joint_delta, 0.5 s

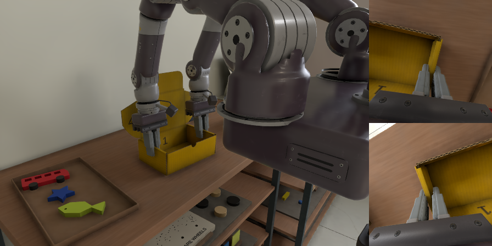R joints -10 54 19 84 2 30 17, 456 -113 59, -11 0 -99, 14 99 -2, 14. L joints -12 59 10 87 2 31 11, 462 97 59, -12 0 -99, -2 100 1, 11. Torso joints 783. Base. Camera -163 557 428, 68 -65 -34, -69 -73 0

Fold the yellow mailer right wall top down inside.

R500509503495500493491498 L501501503502500498499492 T499 B500500500
